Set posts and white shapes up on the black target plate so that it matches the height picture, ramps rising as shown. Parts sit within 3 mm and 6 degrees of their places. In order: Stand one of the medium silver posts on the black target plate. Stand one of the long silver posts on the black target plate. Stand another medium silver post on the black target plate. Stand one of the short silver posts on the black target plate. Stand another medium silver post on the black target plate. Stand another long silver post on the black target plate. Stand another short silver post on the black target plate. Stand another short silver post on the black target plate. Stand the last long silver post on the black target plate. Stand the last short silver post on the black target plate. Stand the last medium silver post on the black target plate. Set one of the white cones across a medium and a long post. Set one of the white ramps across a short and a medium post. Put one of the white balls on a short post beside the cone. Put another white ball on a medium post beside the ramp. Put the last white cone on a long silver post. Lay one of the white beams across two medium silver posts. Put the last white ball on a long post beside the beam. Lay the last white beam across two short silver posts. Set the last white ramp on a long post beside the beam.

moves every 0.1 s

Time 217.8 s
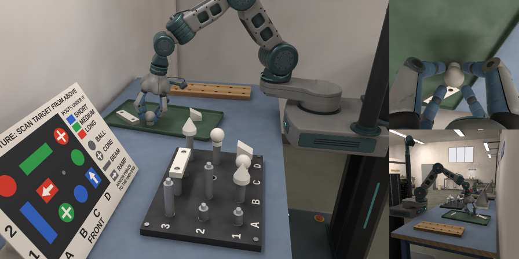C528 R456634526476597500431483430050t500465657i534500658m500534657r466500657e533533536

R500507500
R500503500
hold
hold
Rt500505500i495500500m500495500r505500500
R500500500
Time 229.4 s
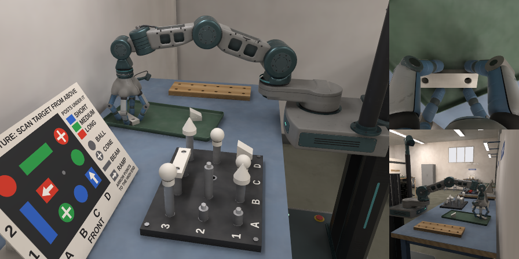C528 R436640533500600501493501400059t500461657i539500657m500539657r461500658e507562534

Rt500505500m500496500r505500500
Rt500505500i495500500m500496500r505500500
Rt500502500i495500500m500496500r505500500
Rt500499500i495500500m500496500r501500500
Rt500501500i499500500m500499500r502500500
Rt500507498i493500498m500494498r509500497
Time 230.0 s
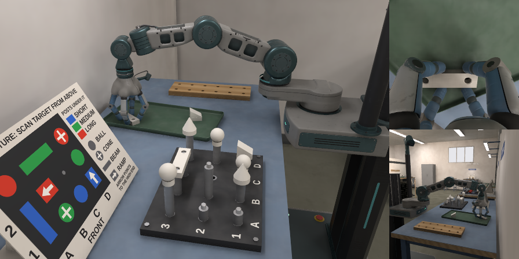C528 R436639533499600501493501400050t500465658i535500658m500534658r465500658e507562534

Rt500512496i486500495m500487495r516500494
Rt500514495i480500493m500481493r521500492
R500498500m500482493
R500491500i483500493
R501480497
R504469493
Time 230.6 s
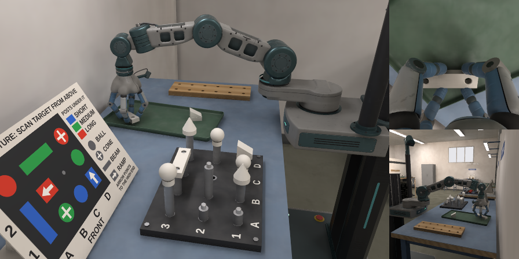C528 R436637533499600501493501400045t500468657i532500657m500532657r468500657e508561534

R510461483
R517458471
R523460460500498500500
R528466453500496499500
R530471450500494499500
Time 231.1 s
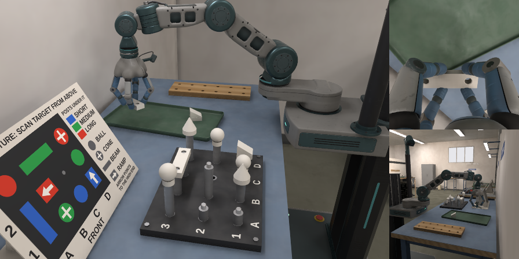C528 R445616517499600501496501400045t500468657i532500657m500532657r468500657e517545527

R530476448500492499500
R531479446500491499500
R532482446499490499500
R532484445499490500500
R532485446500490500500e517493480
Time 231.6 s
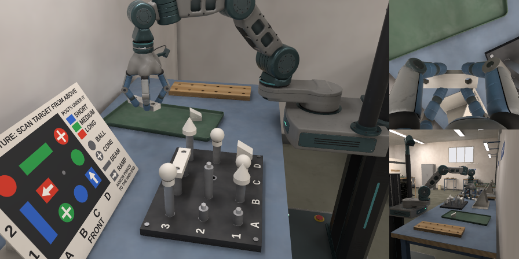C528 R461605488499600500512500401045t500468657i532500657m500532657r468500657e529535515

R532486445500490499500e514496478
R532487445500490499500
R531488445500490500500
R532489445500490500500
R532490445500490500500
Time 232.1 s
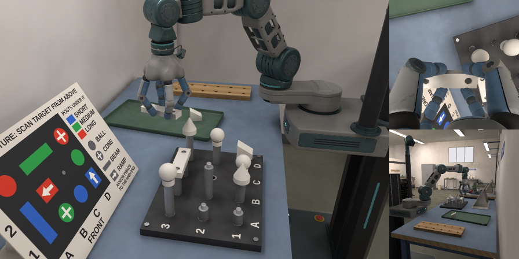C528 R477599459499600500530501405045t500468657i532500657m500532657r468500657e536533502

R532491444500490499500
R533493444500490499500
R532495445500490500500
R532498445499490500500
R532501444499490500500
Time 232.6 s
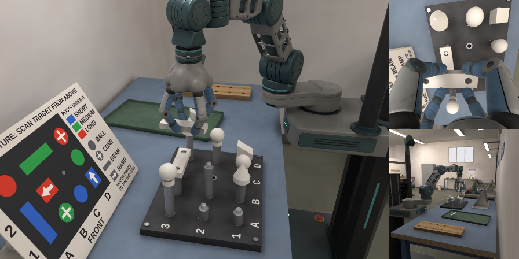C528 R494596429499600500547500412045t500468657i532500657m500532657r468500657e541536484

R531507445500492500500
R532513446500495500500
R531522448500497500500
R527531454e507523467
R521539463499499501500e505524476
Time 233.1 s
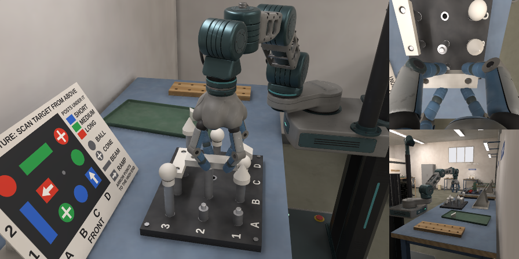C528 R509603404500600501555500416045t500468657i532500657m500532657r468500657e546545463

R514544475e502520485
R507540487
R502531496
R500518500
R500507501
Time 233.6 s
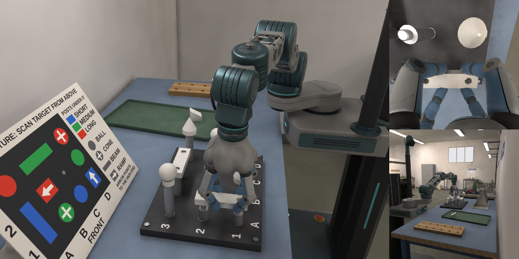C528 R514623394499600500555501417045t500468657i532500657m500532657r468500657e547552459

R500501500i484499493m499483493r519499492
Ri484499493m499483493r519499492
Ri484499494m499483494r519499493
Ri484499494m499483494r519499493
R500500501i484499494m499483494r519499493
Ri484499494m499483493r519499492
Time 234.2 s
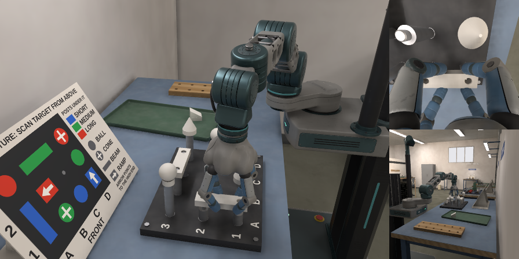C528 R514623394499600500555500417045t500468657i533500657m500532657r468500657e546552459

R499501502i484499494m499483493r519499492
R499502502i484499494m499483493r519499492
R500503501i484499494m499483493r519499492
R500504500i484498494m499483493r519498492
R500506500i484498494m498483493r519498492
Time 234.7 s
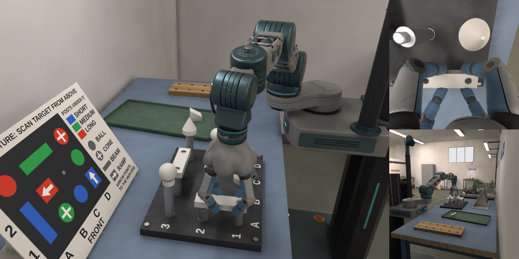C528 R514625395499600500555500417045t500468657i533500657m500532657r468500657e546552459

R500506501i484498494m498483493r519498492
R500506501i484498494m498483493r519498492
R500505500i484498494m498483493r519498492
R500504500i484498494m498483493r519498492
R500503500i484498494m498483493r519498492
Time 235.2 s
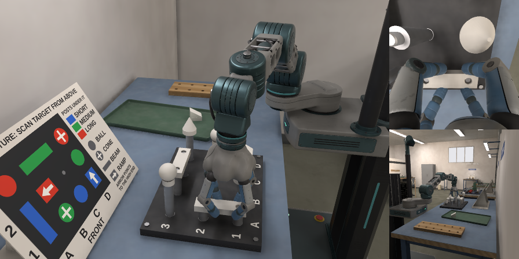C528 R514628395499600500555500417045t500468657i533500657m500532657r468500657e546553459

Ri484498494m498483493r519498492
Ri484498494m498483493r519498492
Ri484498494m498483493r519498492
Ri484498494m498483493r519498492
Ri484498494m498483493r519498492
Rt500506498i492499497m499491497r510499497
Rt500501500i501500500m500501500r500500501
Rt500498500i502500500m500502500r498500500
Rt500496500i504500500m500504500r496500500
Rt500494500i505500500m500505500r494500499
Rt500494500i506500500m500506500r494500499
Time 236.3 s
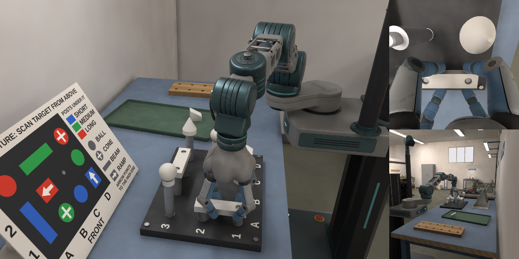C528 R514628395499600500555500417051t500465657i536500657m500535657r465500658e546553459

Ri503500500
Rm500502500r499500500
R501495500
R501487500
R500475500t500501500
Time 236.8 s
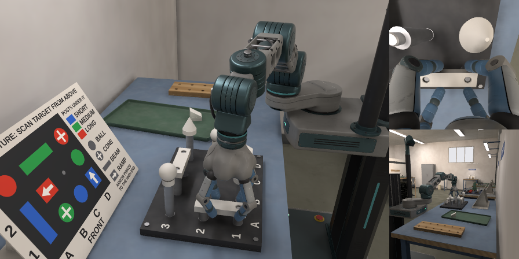C528 R514626395499600500555500417061t500460657i540500657m500540657r460500657e546552459

R500462500
R499456506
R498456516
R495461531501503500500t500501500i499500500m500499500r502500500
R494469546501507499500t500505499i493500498m500493498r508500498
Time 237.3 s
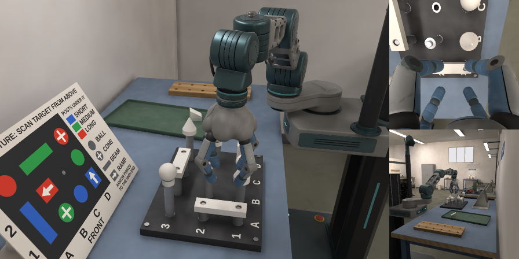C528 R513605401499600500554500416060t500461657i540500657m500540657r461500657e548544465

R494478555501512499500t500501500i499500500m500499500r502500500
R493485560500519500500t500505499i492500498m500492498r508500498
R494491558500525500500t500500501i500500501m500500501r499500501
R494495554501528499500t500503499i496500499m500495499r505500499
R493497551501528498500t500498500i503500501m500503501r498500501
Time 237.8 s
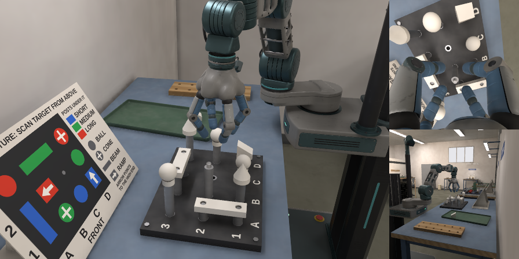C528 R510598428498600500526500403051t500465657i534500656m500535656r467500656e549531492

R494498550501528499500t500499500i501500501m500501501r498500501
R494499551500528499500
R494499551500528499500t500500501
R493500550500528499500
R494500550501528499500
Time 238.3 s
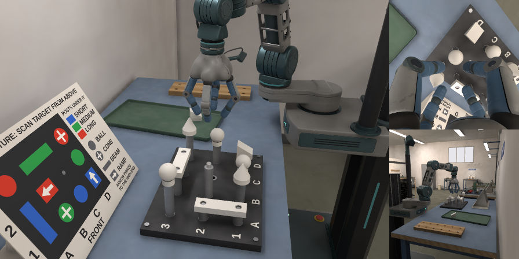C528 R507597457500600500470500405053t500464657i536500657m500536657r465500657e553524512

R494500550501528499500
R494501550500528500500e508496534
R494502550500528500500
R494502551500528500500
R494503550500528499500
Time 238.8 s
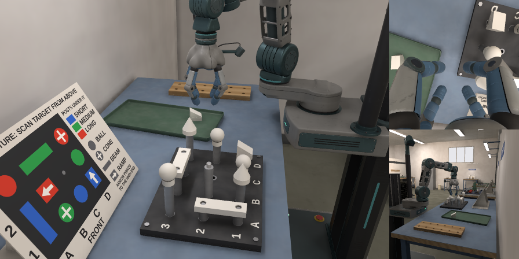C528 R504598484500600499426499432053t500464658i536500657m500536657r465500657e559521530

R494505550500528499500
R493507550500528499500
R493509550501528500500
R494513552501526500500
R494518555500523500500
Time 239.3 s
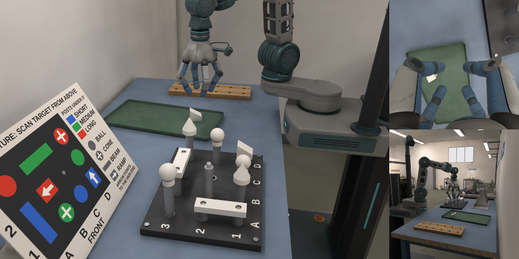C528 R501603510500600500403500477053t500464658i536500657m500536657r465500657e564520542

R493525555500517500500
R493532552500510500500
R495538542
R497541529
R498537516501500501500
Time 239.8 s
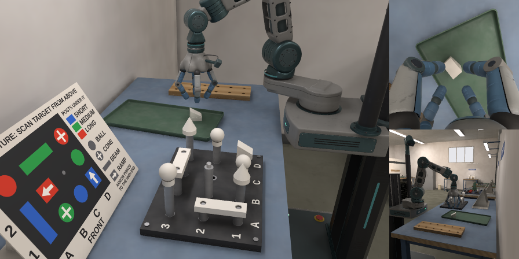C528 R499620534501600499400501494052t500464658i536500657m500536657r465500657e561522548

R499528507
R500517501
R500507500
R500502499
hold
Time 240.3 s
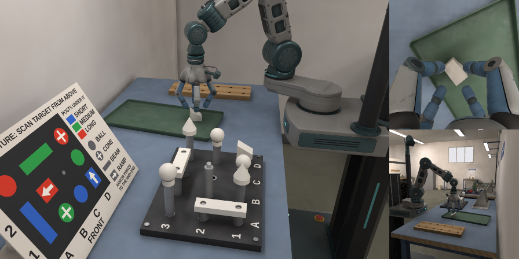C528 R498629536500600499400500494052t500464658i536500657m500536657r465500657e557523548

hold
R500502499
R500505499
R500510499500499499500
R500513499
